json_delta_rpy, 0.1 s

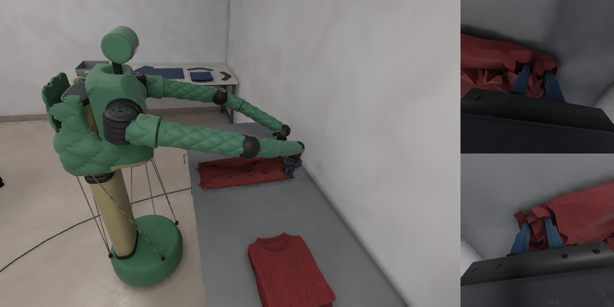R 1007 -91 820, -6 1 -100, -100 0 6, 29. L 1007 116 821, -6 -1 -100, 100 0 -6, 29. Base. Camera 317 -1151 1814, 21 79 -58, 98 -21 5

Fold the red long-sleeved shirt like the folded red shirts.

{"right": {"position": {"x": 4.5, "y": -0.4, "z": 3.9}, "rotation": {"roll": -0.2, "pitch": 0.7, "yaw": 0.0}, "grip": 0.38}, "left": {"position": {"x": 4.7, "y": -0.1, "z": 3.7}, "rotation": {"roll": 0.2, "pitch": 0.4, "yaw": 0.0}, "grip": 0.37}}
